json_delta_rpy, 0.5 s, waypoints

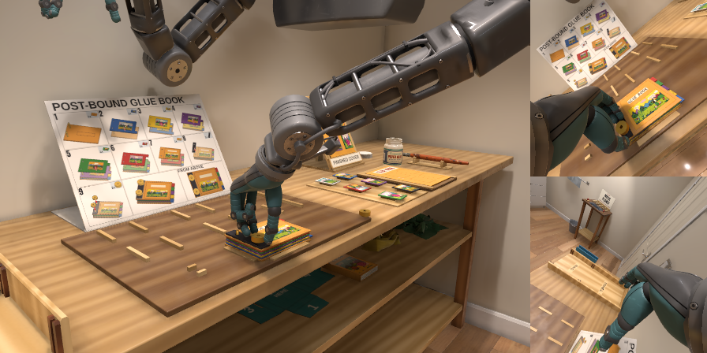R 506 -214 432, 0 0 -100, 100 0 0, 96, tips 15 -12 123, 21 106 124, 4 106 125, -13 107 122. L 382 110 57, 0 1 -100, 12 99 1, 34, tips 15 -22 124, 23 -71 125, 7 -71 125, -10 -41 66. Base. Camera 883 596 333, -71 -67 -24, -69 73 0

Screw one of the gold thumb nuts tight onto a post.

{"right": {"position": {"x": 0.0, "y": -0.2, "z": -0.2}, "rotation": {"roll": -0.1, "pitch": 0.0, "yaw": 0.0}}, "left": {"position": {"x": -2.6, "y": -3.3, "z": 0.5}, "rotation": {"roll": -0.3, "pitch": -0.1, "yaw": 40.0}, "grip": 0.36, "thumb": {"thumb_x": 0.3, "thumb_y": 0.8, "thumb_z": 0.0}, "index": {"index_x": -0.2, "index_y": -0.4, "index_z": 0.0}, "ring": {"ring_x": 0.0, "ring_y": 0.0, "ring_z": 0.1}}}
